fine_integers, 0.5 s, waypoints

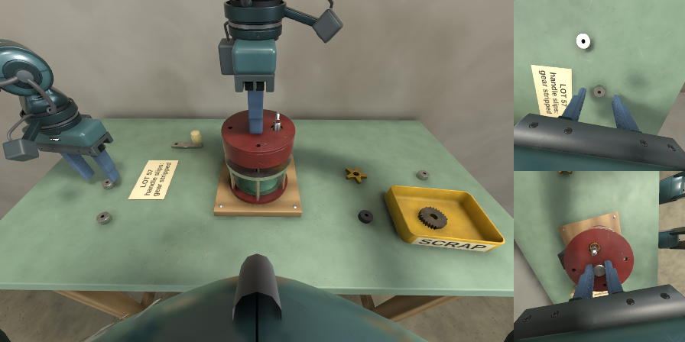R 407 2 170, 0 0 -100, -100 2 0, 21. L 410 327 42, 0 0 -100, 12 99 0, 48. Base. Head 0 46. Camera 110 0 357, 70 0 -72, 0 -100 0
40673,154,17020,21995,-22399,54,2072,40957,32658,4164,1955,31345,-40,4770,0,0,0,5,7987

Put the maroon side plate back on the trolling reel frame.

40673,155,16420,21991,-22398,58,15,40948,32659,4162,1955,31346,-40,4770,-1,0,0,-5,7970
